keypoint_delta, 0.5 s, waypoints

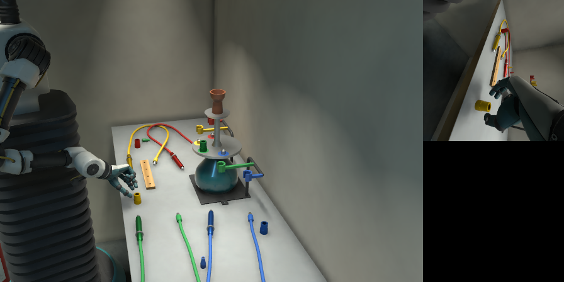R -293 868 1335, 61 79 -5, 9 0 100, 42, tips 14 18 124, 24 75 126, 6 75 125, -10 41 66, -22 39 60. Base. Camera 922, 0 44 90, 100 -1 0

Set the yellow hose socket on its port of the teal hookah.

R519524500501500504500500495t500500500i500500500m500500500r500500500l500500500
